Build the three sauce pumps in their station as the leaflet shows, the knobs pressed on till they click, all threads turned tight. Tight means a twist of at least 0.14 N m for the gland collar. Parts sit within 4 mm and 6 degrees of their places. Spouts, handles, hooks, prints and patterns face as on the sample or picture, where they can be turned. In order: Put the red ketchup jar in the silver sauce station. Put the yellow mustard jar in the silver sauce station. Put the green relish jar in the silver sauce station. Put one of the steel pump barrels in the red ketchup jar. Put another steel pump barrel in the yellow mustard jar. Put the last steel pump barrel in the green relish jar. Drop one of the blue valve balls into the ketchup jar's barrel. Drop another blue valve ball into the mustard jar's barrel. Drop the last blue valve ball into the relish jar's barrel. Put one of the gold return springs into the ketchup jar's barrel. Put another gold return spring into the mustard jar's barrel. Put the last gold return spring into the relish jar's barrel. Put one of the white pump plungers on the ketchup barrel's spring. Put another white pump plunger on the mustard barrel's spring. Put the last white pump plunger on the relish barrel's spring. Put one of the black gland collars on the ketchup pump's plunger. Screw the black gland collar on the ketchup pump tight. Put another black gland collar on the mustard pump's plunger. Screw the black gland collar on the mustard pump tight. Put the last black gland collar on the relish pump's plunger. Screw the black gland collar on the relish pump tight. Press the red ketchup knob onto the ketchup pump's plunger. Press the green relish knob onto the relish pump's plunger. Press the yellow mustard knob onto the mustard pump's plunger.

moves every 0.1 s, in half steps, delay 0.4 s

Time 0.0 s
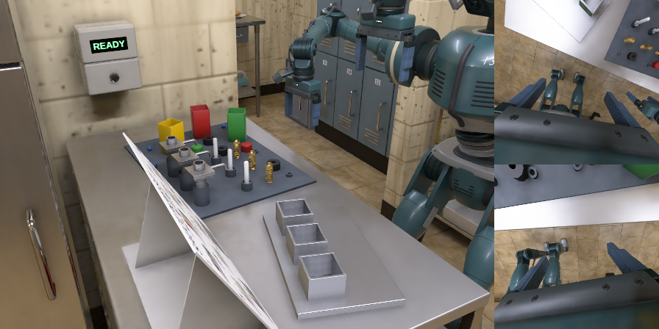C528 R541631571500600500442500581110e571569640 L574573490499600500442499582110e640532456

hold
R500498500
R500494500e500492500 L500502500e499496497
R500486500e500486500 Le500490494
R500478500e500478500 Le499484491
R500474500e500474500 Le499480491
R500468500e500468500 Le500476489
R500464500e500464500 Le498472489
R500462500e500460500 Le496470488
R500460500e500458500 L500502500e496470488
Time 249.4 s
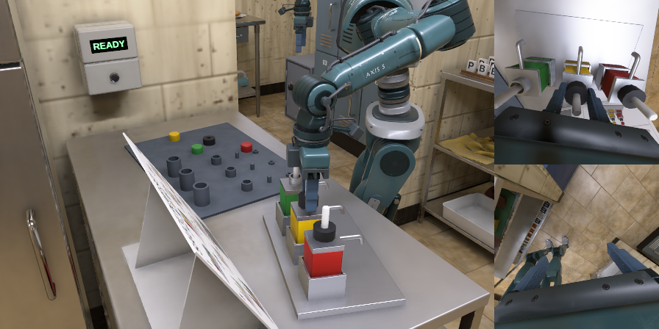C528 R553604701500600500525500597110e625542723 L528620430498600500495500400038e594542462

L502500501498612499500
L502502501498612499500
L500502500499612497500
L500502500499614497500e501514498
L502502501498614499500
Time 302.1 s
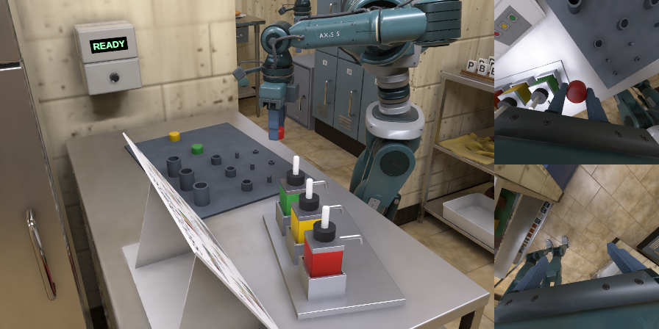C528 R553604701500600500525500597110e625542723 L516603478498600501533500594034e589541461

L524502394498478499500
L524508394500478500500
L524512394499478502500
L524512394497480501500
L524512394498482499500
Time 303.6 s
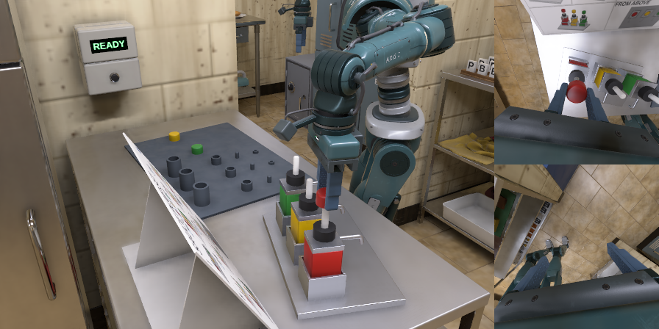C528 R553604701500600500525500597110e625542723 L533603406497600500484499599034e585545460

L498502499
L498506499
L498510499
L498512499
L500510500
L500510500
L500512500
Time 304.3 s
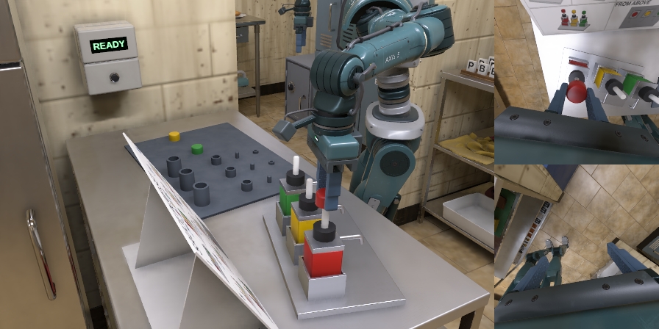C528 R553604701500600500525500597110e625542723 L532604406498600500484500599034e585545460

L500512500
L500512500
L500512500
L500512500
L498518499
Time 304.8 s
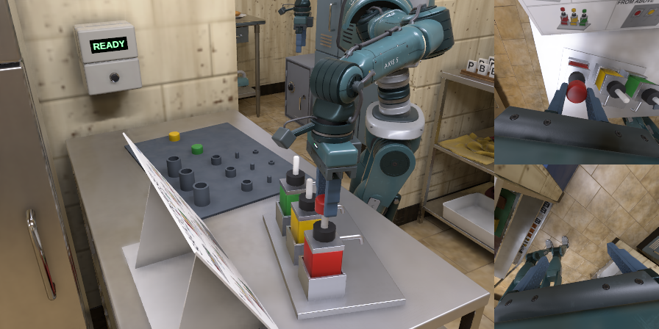C528 R553604701500600500525500597110e625542723 L532607406497600500484500599034e585546460

L498522499
L497528501
L498532499
L499506495500500500500
L498506496501500498500
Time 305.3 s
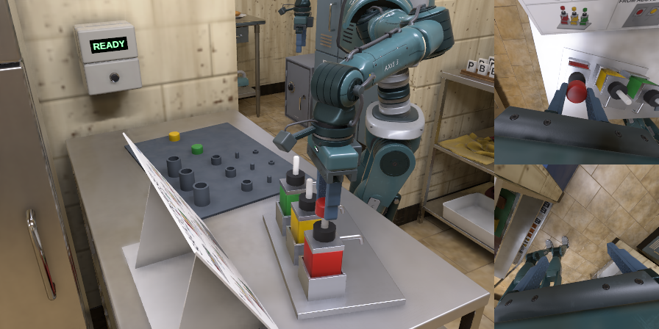C528 R553604702500600499525501597110e625542723 L532608406497600500484500599034e585546460

hold
L499504502
hold
hold
L500502500500500500500
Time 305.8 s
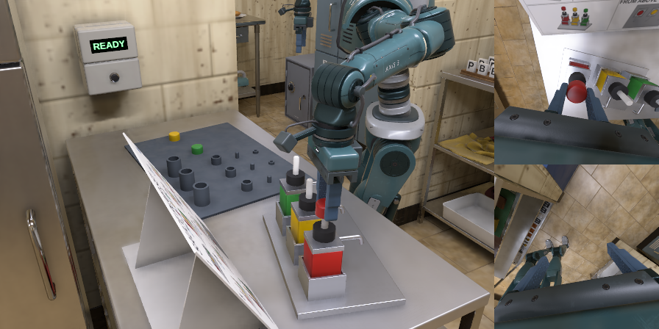C528 R553604701500600500525500597110e625542723 L532608405497600500484500599034e585546460

hold
hold
hold
L500500500
hold
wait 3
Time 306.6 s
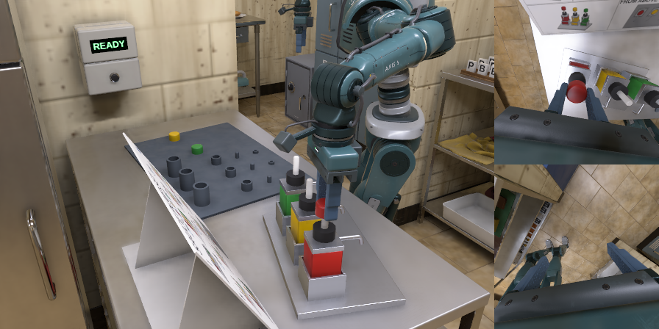C528 R553604701500600500525500597110e625542723 L532608406497600499484500599034e585546460

L500500500500500500513
hold
hold
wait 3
L499480502501502498500
L494458506503502499508
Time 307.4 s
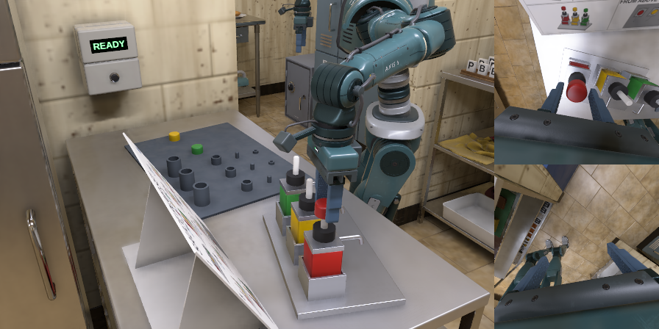C528 R553604701500600500525500597110e625542723 L532608406497600499484500599047e585546460

L486450520
L476456539
L463474564
L454492584
L448508595
L449518598
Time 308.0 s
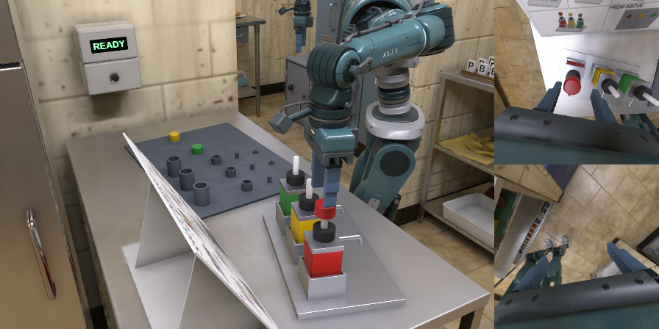C528 R553604701500600500525500597110e625542723 L530600409497600500485499599055e585544461

L451526599
L452528597
L453528595
L453528595501498498500
L454528598
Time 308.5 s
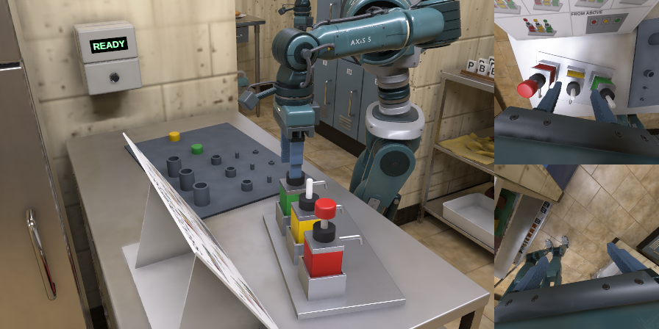C528 R553604701500600500525500597110e625542723 L518600432498600500485500599055e588541461

L454528598
L456528597
L456528597
L456528597
L456528597
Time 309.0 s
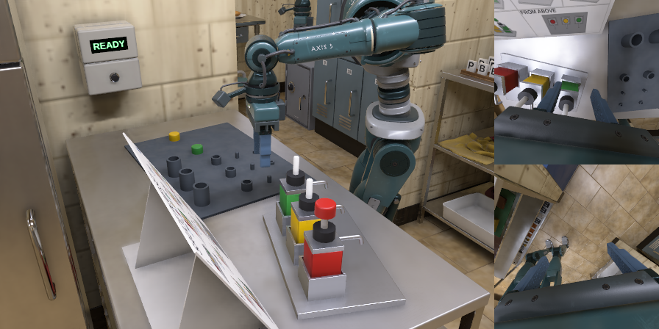C528 R553604701500600500525500597110e625542723 L505607458499600500484500599055e582544461

L456528597
L458528598503500499500
L458528598
L458528598
L456526597
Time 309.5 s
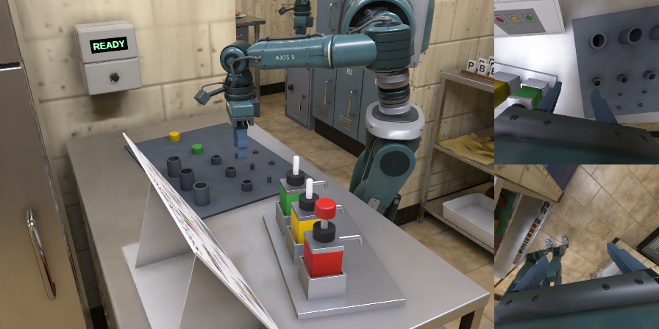C528 R553604701500600500525500597110e625542723 L494615484499600500484499599055e567552461

L455526599
L458528598e426544552
L458530598e431538557
L458528598
L458528598
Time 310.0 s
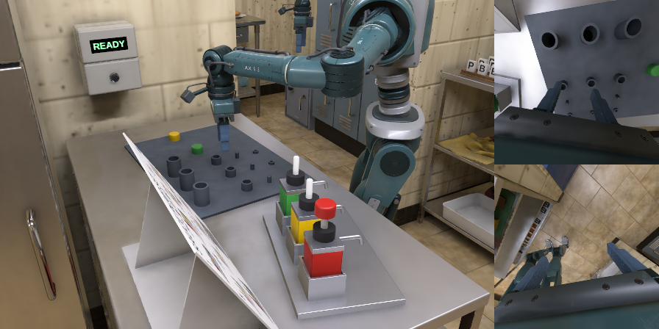C528 R553604701500600500525500597110e625542723 L482622510499600501483498599055e548567468

L458528598
L458528598501498498500
L456526597
L458524594
L466522575
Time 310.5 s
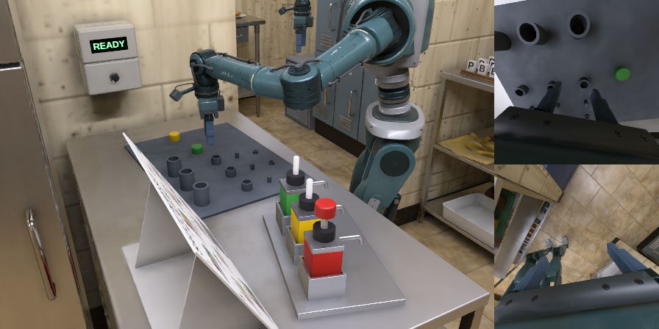C528 R553604701500600500525500597110e625542723 L471630537500600502484498599055e529578485

L477516553
L488508525
L496502507
hold
hold
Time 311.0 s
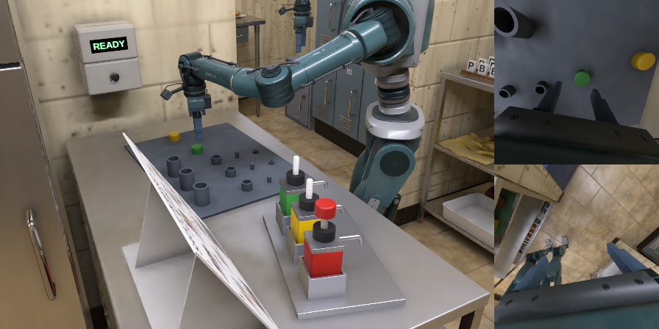C528 R553604701500600500525500597110e625542723 L460636560501600502483499598055e517584507

L498514496499500502500
L494530494
L494548494e503510502
L498556496
L500548500
L502532501
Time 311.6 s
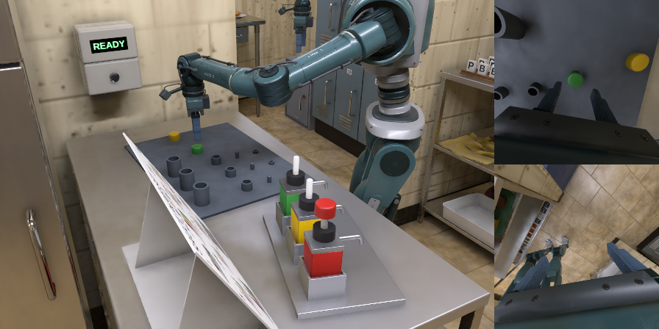C528 R553604701500600500525500597110e625542723 L459638561500600502483498598055e515585511

L500516500
hold
hold
L500498500499500502469
hold
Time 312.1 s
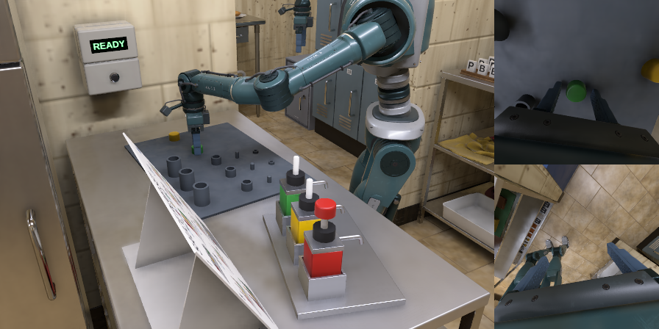C528 R553604701500600500525500597110e625542723 L459650561500600501483499598055e516588512

L500500500500500500500
hold
L500500500
hold
hold
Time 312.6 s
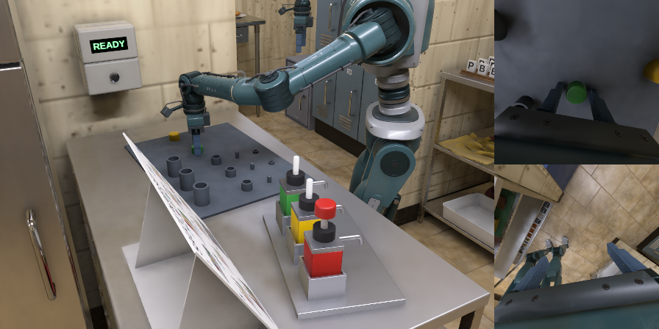C528 R553604701500600500525500597110e625542723 L458650561499600501483499598045e516588512

hold
L507484488
L516466472
L530454451
L543452432500502500500
L549454422
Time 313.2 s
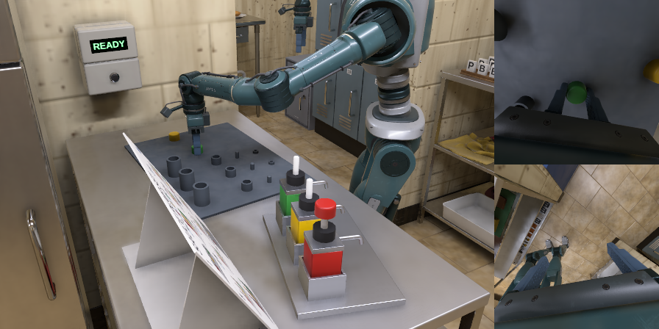C528 R553604701500600500525500597110e625542723 L459650561499600501483499598034e516588512

L552458417
L552458417
L550458416
L552460417
L552460417
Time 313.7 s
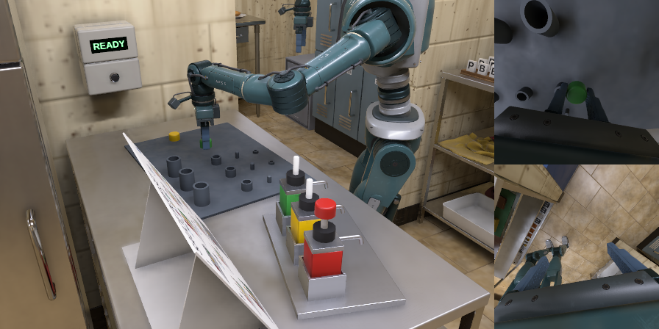C528 R553604701500600500525500597110e625542723 L469638545499600501483499599034e523584495

L552458417
L549458418
L550460416
L552460417
L552458417
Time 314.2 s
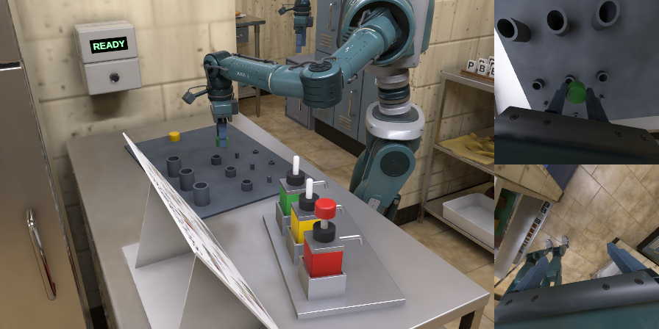C528 R553604701500600500525500597110e625542723 L482627522499600501484499599034e539574475

L552458417
L549458418
L550460416e582448489
L552460417500502500500e581456495
L552462417e580456502
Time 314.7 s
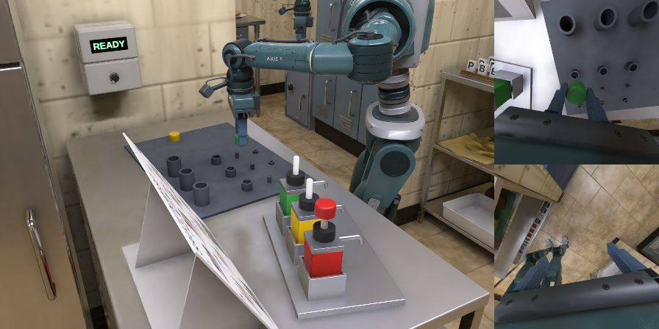C528 R553604701500600500525500597110e625542723 L496616500498600501484499599034e560558463

L553466415498500499500e572460507
L554472413
L552482412
L550492416
L541502431
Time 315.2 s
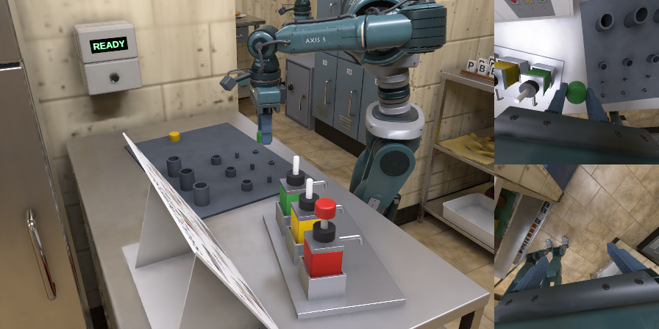C528 R553604701500600500525500597110e625542723 L510605477498600501485498599034e582543461

L529508452
L517506475
hold
hold
hold
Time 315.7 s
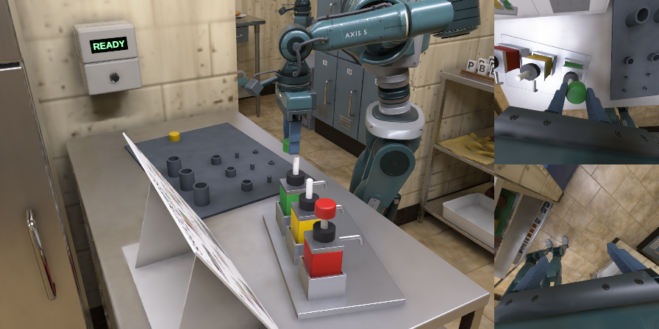C528 R553604701500600500525500597110e625542723 L523603457498600501484499599034e597537463

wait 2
L499504502
L499508502
L500512500
L502512501
L502512501
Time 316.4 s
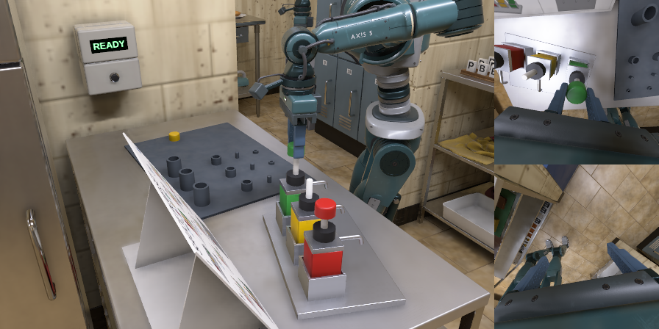C528 R553604701500600500525500597110e625542723 L524603455498600500484499599034e598537464

L500512500
L500518500
L500522500
L500528500
L500532500
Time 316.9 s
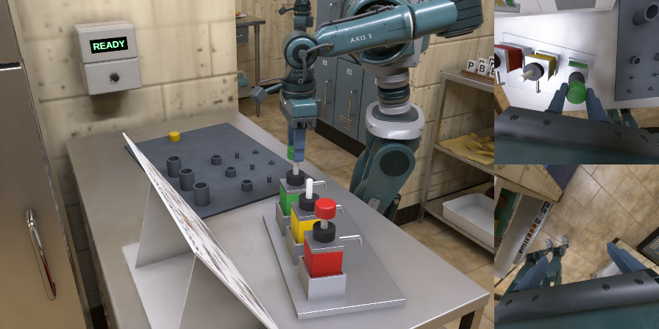C528 R553604701500600500525500597110e625542723 L524605455498600500484499599034e598537464

L498504496500500500500
L499502497
hold
L503502502
hold
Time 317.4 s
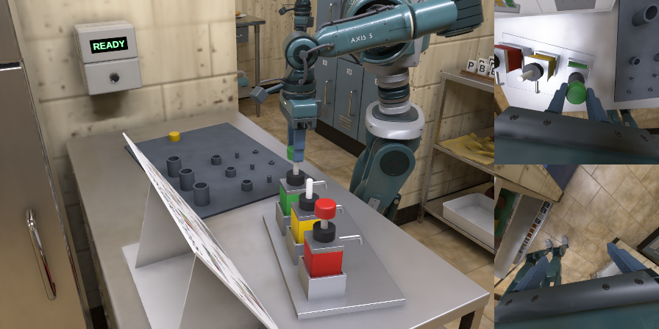C528 R553604702500600499525501597110e625542723 L524606455497600500484499599035e598537464

L501502498501500498500
L502502501
L502498501
L500494500500502500500
L497490498
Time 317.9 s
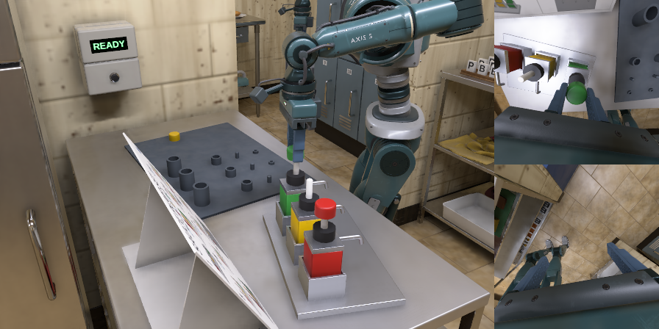C528 R553604701500600500525500597110e625542723 L524606455497600500484500599034e598537464

L498490499
L500492500
L500496500
hold
hold
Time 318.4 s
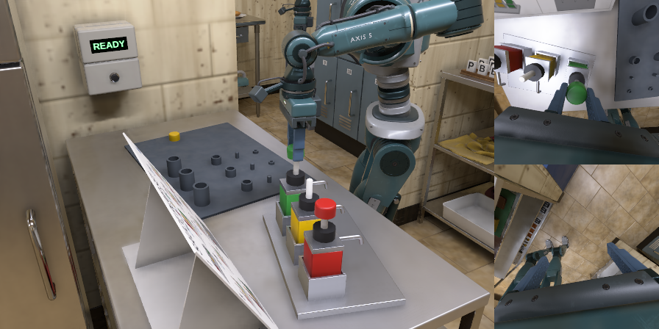C528 R553604701500600500525500597110e625542723 L524605455498600500485499599034e598537464

hold
L502504501501500498500
L503508502
L503512502
L502512501500502500500
L500512500
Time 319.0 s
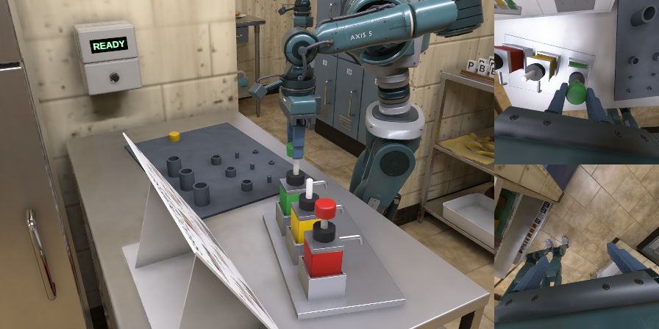C528 R553604701500600500525500597110e625542723 L524604455498600500485499599034e598536464

L500512500
L500512500
L500512500
L500512500
L500514500
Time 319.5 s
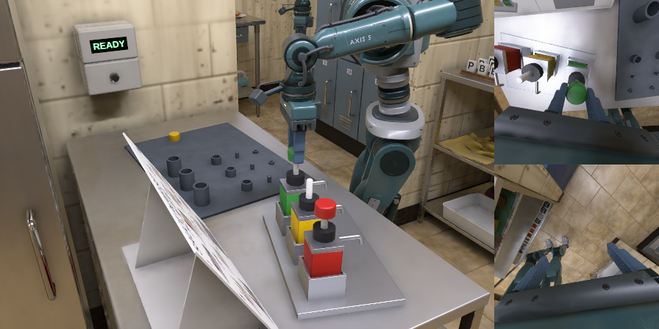C528 R553604701500600500525500597110e625542723 L524607455499600501486499599034e598537464

L500518500
L502522501
L503526499
L503530499
L503534499
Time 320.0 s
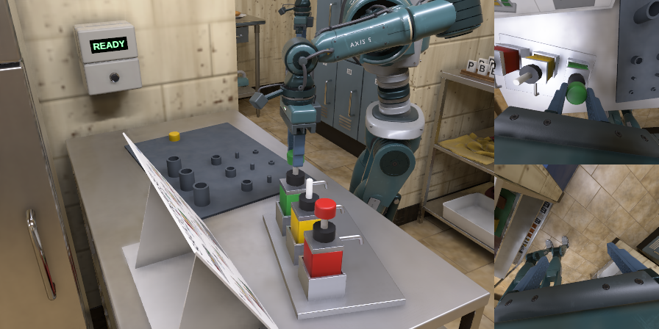C528 R553604701500600500525501597110e625542723 L524608455498600501486499599034e598537463

L499502497501500498500
L499502497
hold
hold
hold
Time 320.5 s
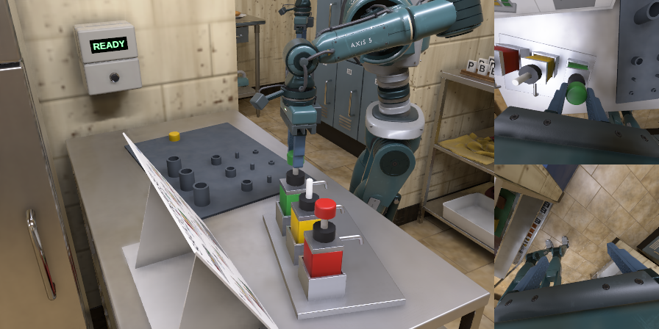C528 R553604702500600499525501597110e625542723 L524609455497600500485499599035e597537463

hold
L503502502501500498513
hold
L502502501501500498500
hold
hold
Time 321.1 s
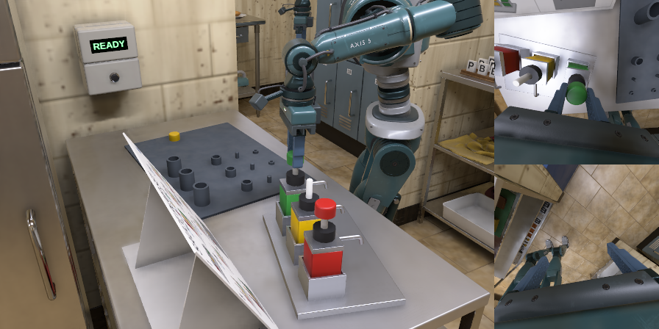C528 R553604701500600500525500597110e625542723 L524609455497600501485499599034e598537464

hold
L500478500
L496456502
L489452515
L478462531500500500508
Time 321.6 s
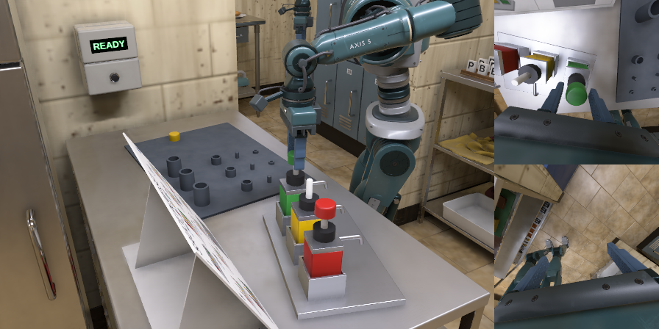C528 R553604701500600500525500597110e625542723 L524609455498600501485499599047e597537463

L460474553
L447484573500498500500
L442500582
L442516582
L442528582501498498500
